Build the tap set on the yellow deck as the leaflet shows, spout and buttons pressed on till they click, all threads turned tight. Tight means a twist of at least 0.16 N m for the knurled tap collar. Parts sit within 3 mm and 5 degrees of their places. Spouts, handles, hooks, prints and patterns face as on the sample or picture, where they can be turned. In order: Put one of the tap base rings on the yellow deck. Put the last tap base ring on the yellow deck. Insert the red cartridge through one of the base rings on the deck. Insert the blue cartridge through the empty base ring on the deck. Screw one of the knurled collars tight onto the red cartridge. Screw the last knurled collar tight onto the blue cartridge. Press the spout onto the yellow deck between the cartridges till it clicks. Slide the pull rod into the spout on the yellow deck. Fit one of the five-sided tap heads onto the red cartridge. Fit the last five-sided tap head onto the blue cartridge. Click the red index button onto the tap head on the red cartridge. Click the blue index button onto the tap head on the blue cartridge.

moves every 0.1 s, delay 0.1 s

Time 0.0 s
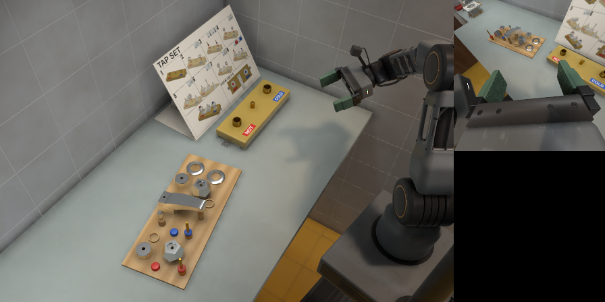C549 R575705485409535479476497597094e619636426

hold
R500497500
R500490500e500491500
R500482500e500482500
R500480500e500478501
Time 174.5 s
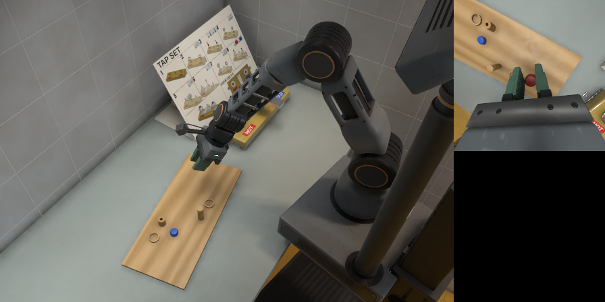C549 R482743453451586489478500598022e555632436

R525491560500514500500
R525491561501514499500
R525491560501513499500
R524492560500513500500
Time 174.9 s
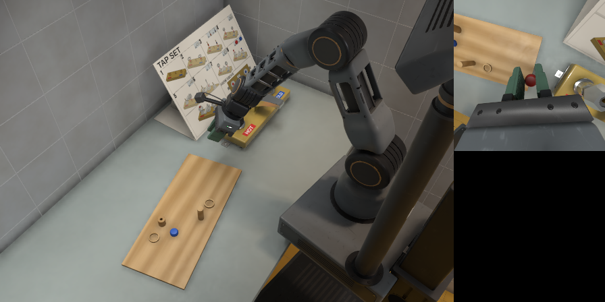C549 R493738479450586499499500600022e563631444

R524493560500514500500
R522496554500513500500
R519499545501510500500
R513503531501507500500
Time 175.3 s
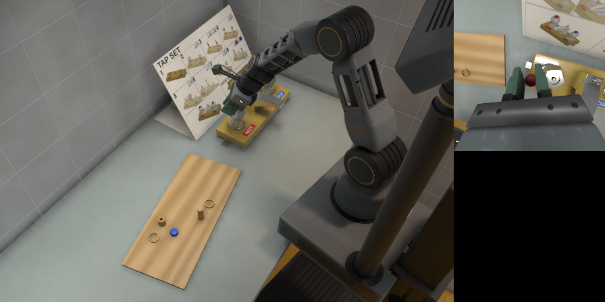C549 R504735504450586509518500598022e567632452

R506505517500504500500
R502504506
hold
hold
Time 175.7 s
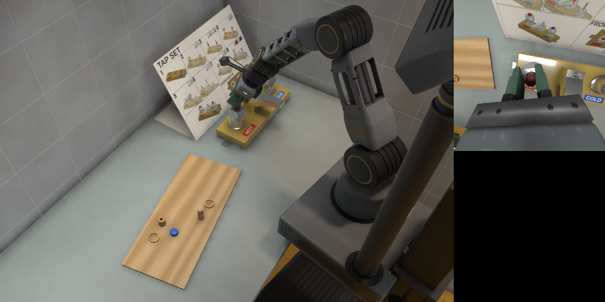C549 R508737513451586512525500597022e568634456

hold
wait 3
R499504501
R499508501500501499500
R499509500
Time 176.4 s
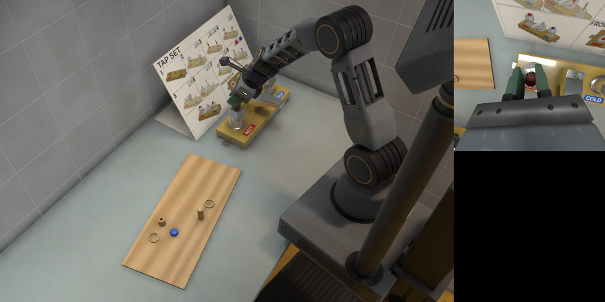C549 R508738513451586512524500597022e568635456

R500508500
R500510500
R500512501
R499512500
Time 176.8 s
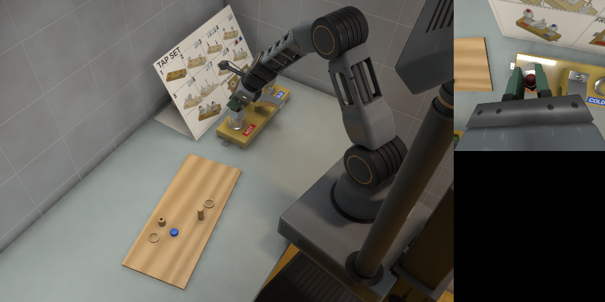C549 R508741513452587513525500597022e566636458

R499515500500500500500
R498515500
R498514500
R499510500
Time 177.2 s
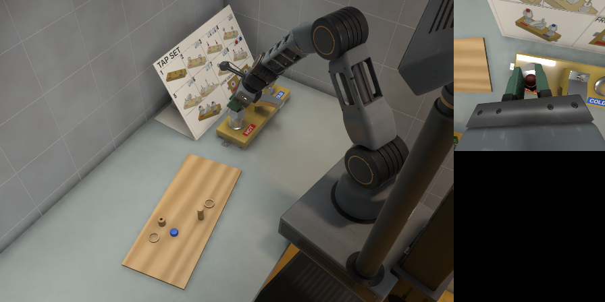C549 R508742513451586513525499597022e566637458

R499506500
R499504500
R500502500
hold
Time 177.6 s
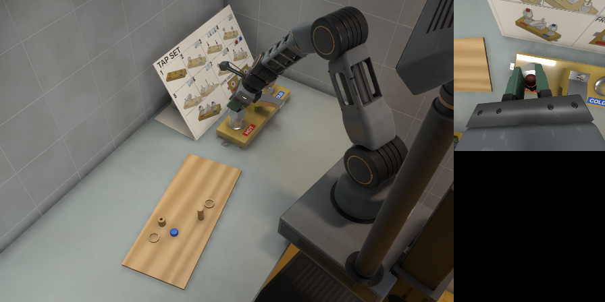C549 R508742513452586513525500597022e566637458

hold
R500500500
R500499500
R500498500
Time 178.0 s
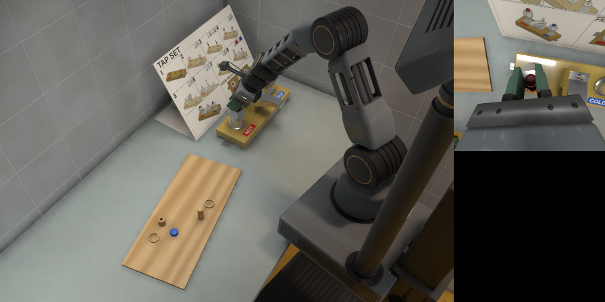C549 R508742513452587513525500597022e566636458

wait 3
R500498500
hold
hold
R500498500500500500515
hold
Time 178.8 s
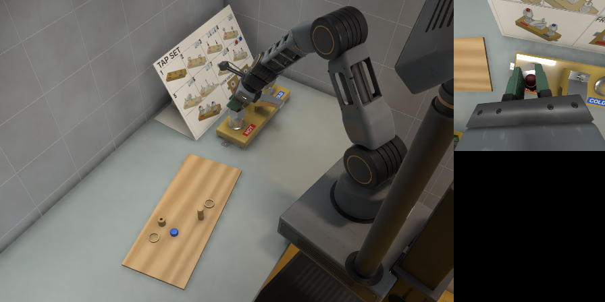C549 R508742513452587513525500597022e566636458

hold
hold
hold
hold
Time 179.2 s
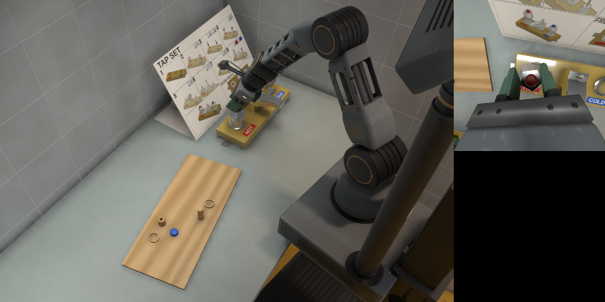C549 R508741513452587513525500597037e566636458

hold
hold
R500493500
R499485498
R495476489500497500500
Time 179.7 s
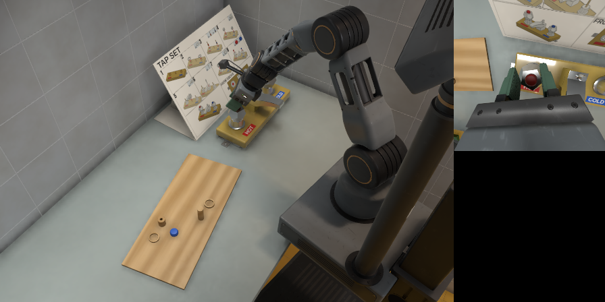C549 R507739513452587513525500597037e567636457

R490474477500494500500
R483484460500491500500
R477497446500488500500
R474505440500486500500
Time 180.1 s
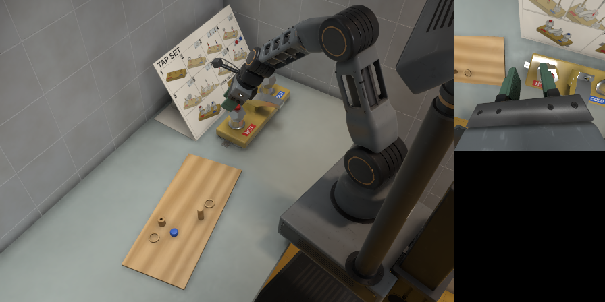C549 R502731500451587508515500599037e569631449

R474507439500485500500
R475509440500485500500
R474510440499485500500
R474510440499485500500
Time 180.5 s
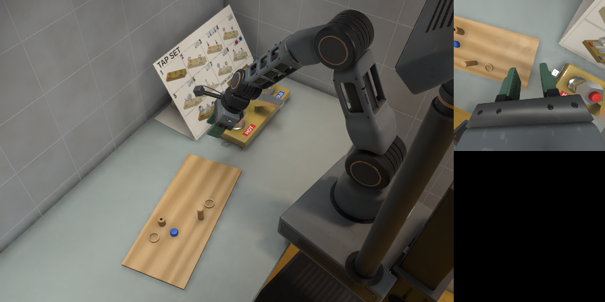C549 R490734474450587498494499600037e564629441

R475510440500486501500
R475510440500486501500
R475510440499485500500
R474510441499485500500
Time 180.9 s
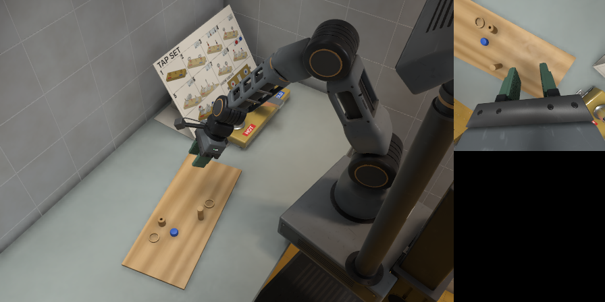C549 R479738447452587487472499596037e557631434

R474512441499486500500
R475514441500486501500
R476517443500486501500
R479522450499488500500
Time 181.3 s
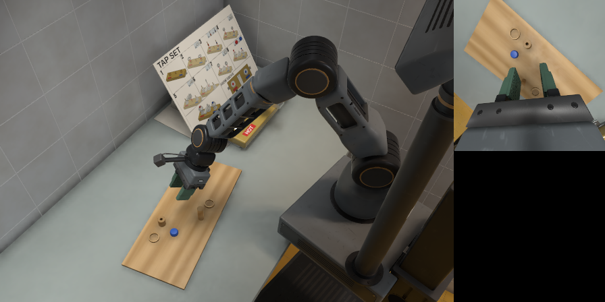C549 R468744422456587477453499588037e548635426

R483526460499491500500
R489523476500494500500
R495516490
R498509498
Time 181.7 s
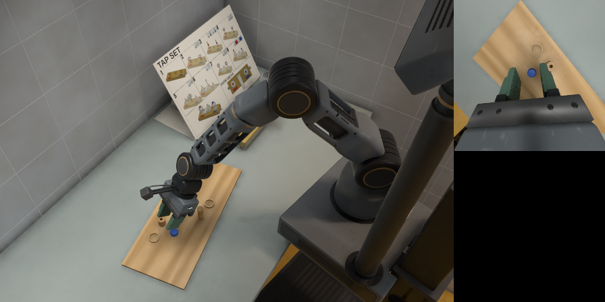C549 R462754407459587472442499582037e538643420

R499503500499500501500
hold
hold
hold
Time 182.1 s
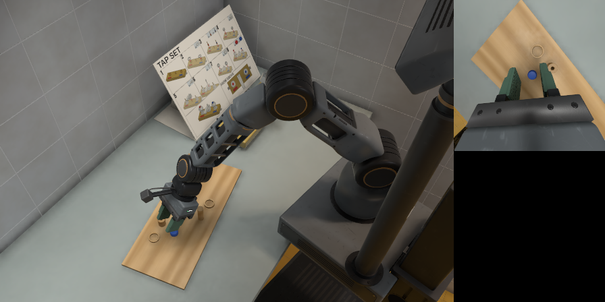C549 R462755407458586471442500582037e536645420

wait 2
R500506500
R501513500
R501522500500499500500
R500527500
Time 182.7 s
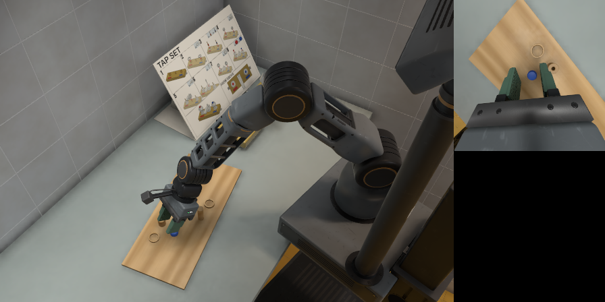C549 R462758407459586471442500582037e535646420

R500523501
R500514501
R500506500
hold
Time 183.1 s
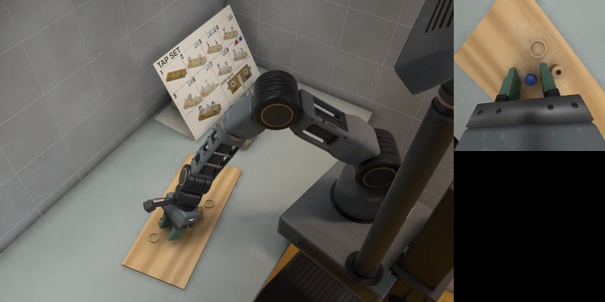C549 R462768407459586471442500581037e530653421

hold
hold
R501500500500500500463
hold
hold
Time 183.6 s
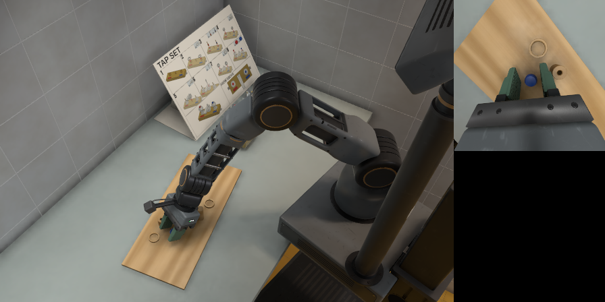C549 R462768407459586471442500581037e530653421

hold
hold
hold
hold
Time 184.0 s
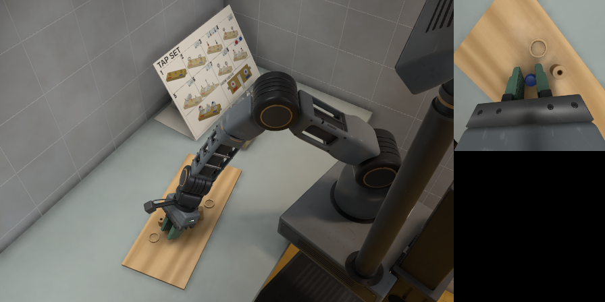C549 R462768407459586471442500581023e530653421

hold
R500492500
R500483501
R501469503500501500500
R504458508500502500500
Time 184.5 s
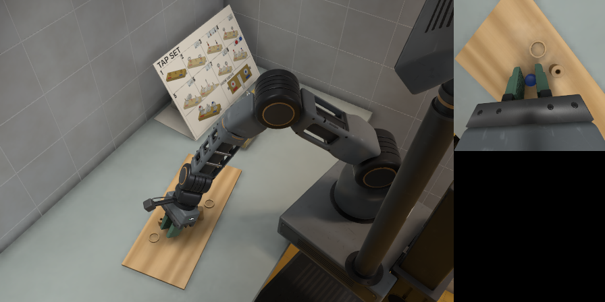C549 R462764407459586471442499581022e531650421

R513459525500507499500
R521468543500512499500
R525478554500514500500
R527485557500515500500
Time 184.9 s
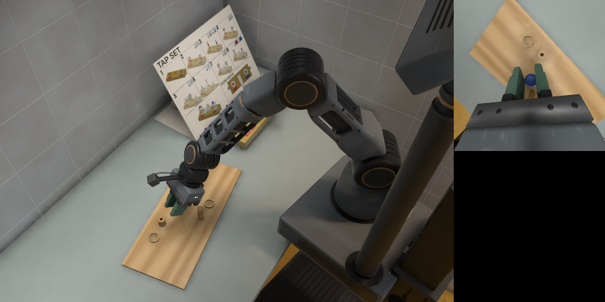C549 R467748418456586475450500587022e543638424

R528489559500516500500
R529492560500516500500
R529493559500516499500
R529493559501516499500
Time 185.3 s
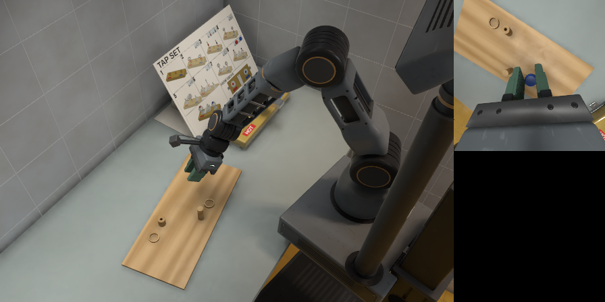C549 R479742443451586485471500596022e554632432

R529493559501516500500
R529493560501516500500
R529493560500516499500
R528493560500516499500
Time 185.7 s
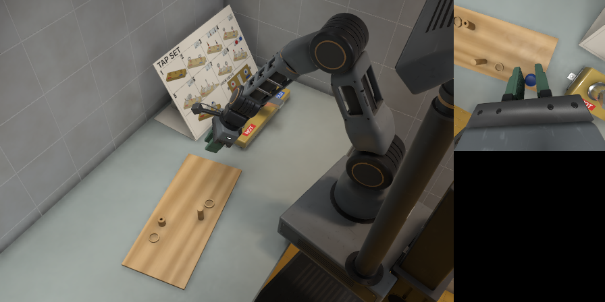C549 R492739468449586497494500600022e563629439

R528493560501516500500
R529493560501516500500
R530493560500516500500
R529493560500516500500
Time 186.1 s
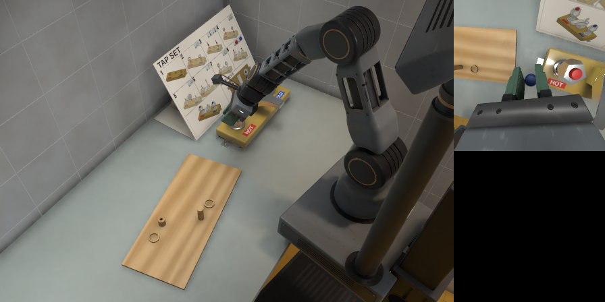C549 R505735493450586509518500598022e569629446

R529493560501516500500
R529493560501516499500
R530493560500517499500
R530494560500517500500
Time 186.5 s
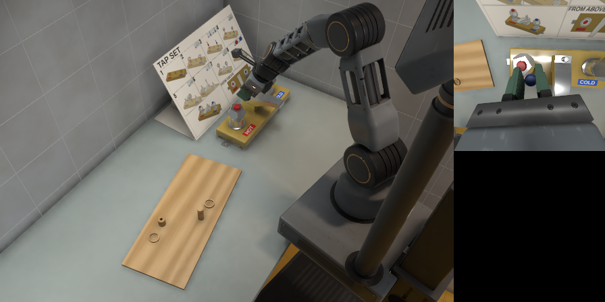C549 R518732519454586520540500592022e573631454

R530496560501516500500
R529500559501516500500
R526507553500514500500
R521514544500512500500
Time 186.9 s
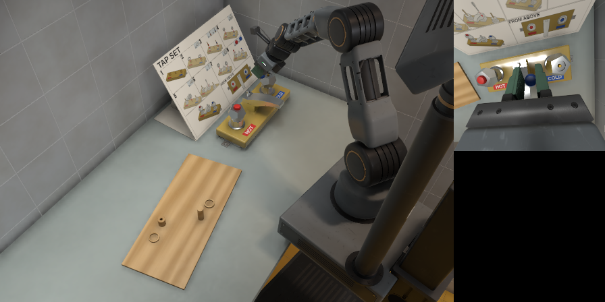C549 R533730547461586531563500578022e577639467

R513517527501508500500
R506515512
R501509503
R500504501
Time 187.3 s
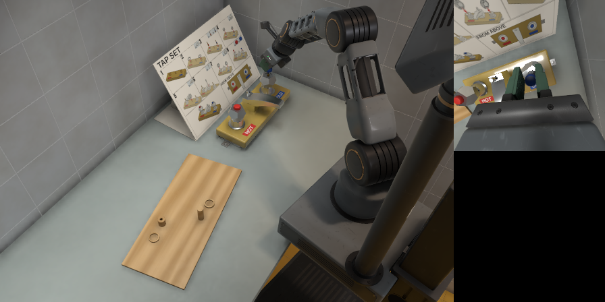C549 R538736557464586535570500572022e577644472

hold
hold
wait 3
R500504500
R500508500
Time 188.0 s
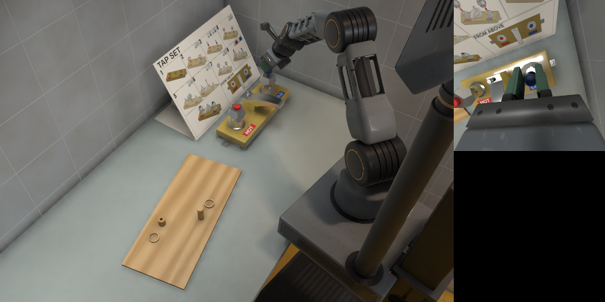C549 R538737557464586535570500572022e577644473

R500509500
R500509500
R500510500500501500500
R499512501
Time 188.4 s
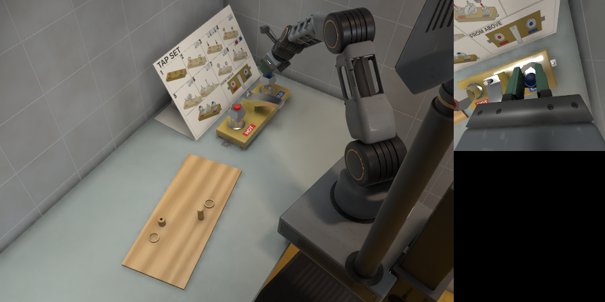C549 R538741557464586535570500572022e576646474

R499513500499500500500
R499515500
R499516500
hold
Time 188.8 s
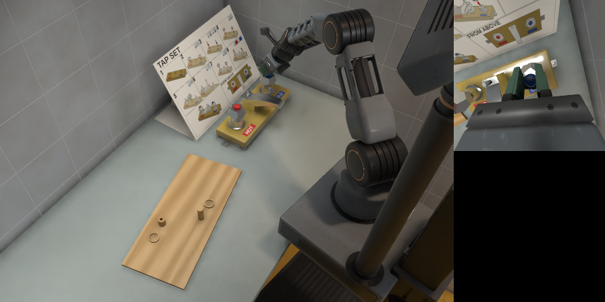C549 R538742557464586536570500571022e576647475

R499511500
R499507500
R500504500
R500502500
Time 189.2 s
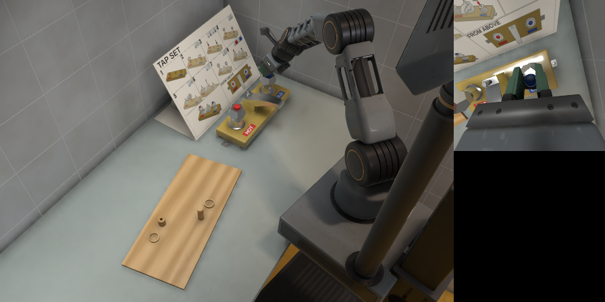C549 R538742557464586536570500571022e576646474

hold
hold
R500500500
R500499500
hold
R500498500
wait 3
R500498499500500500515
hold
hold
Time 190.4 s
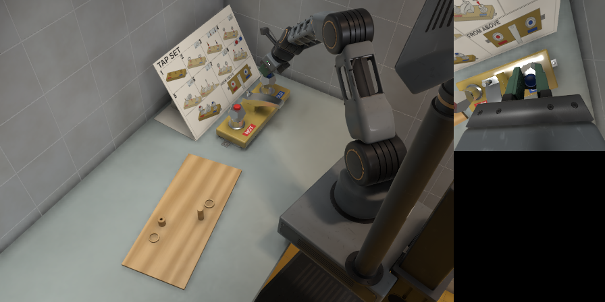C549 R538742557464587535570500571022e576646474

hold
hold
hold
hold
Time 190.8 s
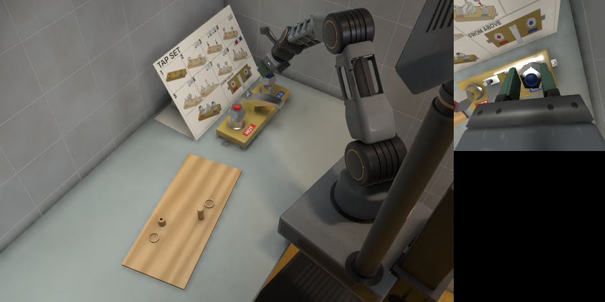C549 R538741557464587535570500571037e576646474

hold
R500495500
R500487500
R500474498
R501464493
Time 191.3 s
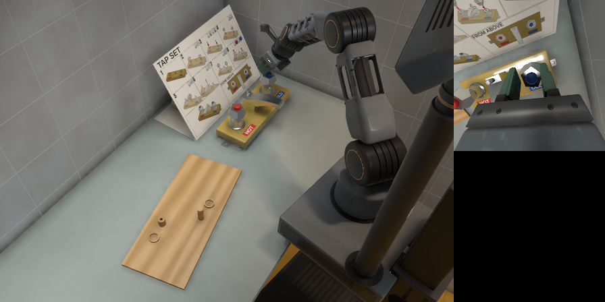C549 R538737557464587535570500571037e577645473

R502458479
R503460466
R503468463
R502478467
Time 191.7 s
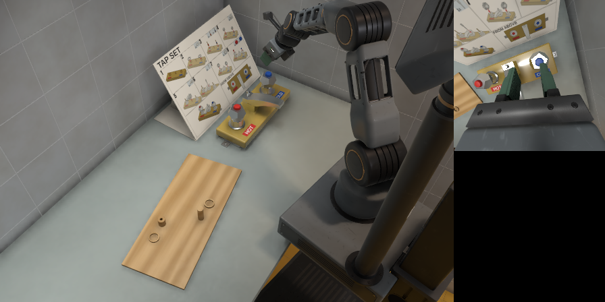C549 R538720546464586535570500571037e580634461

R501491478
R501501488
R500504496
R500502499
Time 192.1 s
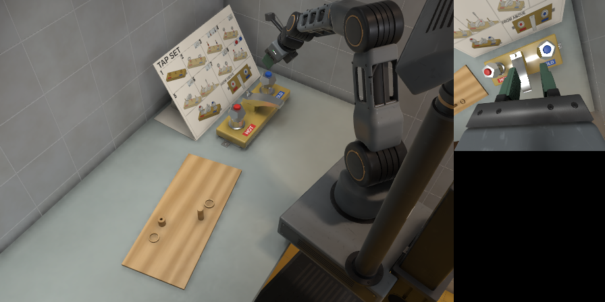C549 R539717538464587535570500571037e582628452

hold
hold
hold
hold
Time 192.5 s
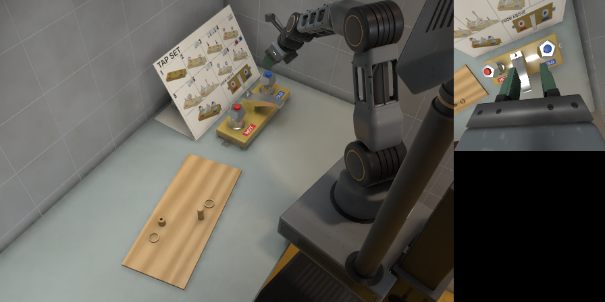C549 R539717538464587535570500571037e582628452

hold
hold
hold
hold
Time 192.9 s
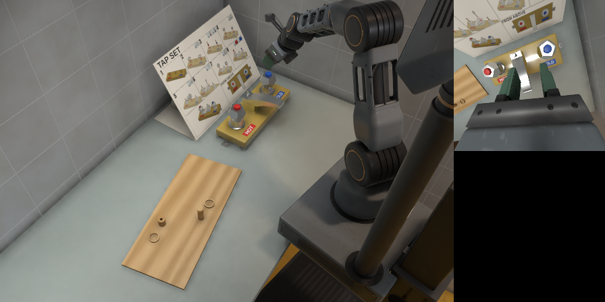C549 R539717538464587535570500571037e582628452

done
